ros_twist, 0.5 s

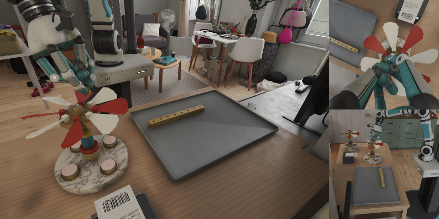R 552 -209 245, 31 25 -92, -54 -75 -38, 25, tips 0 28 100, 15 -4 146, 5 -16 115, -5 -15 116, -13 -4 145. Base. Camera 959 -259 431, -68 47 -56, 55 83 3

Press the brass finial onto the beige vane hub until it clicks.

twist: {linear: {x: 0.040, y: 0.211, z: -0.036}, angular: {x: -0.64, y: 0.02, z: 0.35}}
gripper: {position: 0.032}
thumb: {thumb_x: 0.000, thumb_y: 0.000, thumb_z: 0.000}
index: {index_x: 0.000, index_y: 0.000, index_z: 0.000}
middle: {middle_x: 0.000, middle_y: 0.000, middle_z: 0.000}
ring: {ring_x: 0.000, ring_y: 0.000, ring_z: 0.000}
little: {little_x: 0.000, little_y: 0.000, little_z: 0.000}
cmd_vel: {linear: {x: 0.000, y: 0.000}, angular: {z: 0.000}}
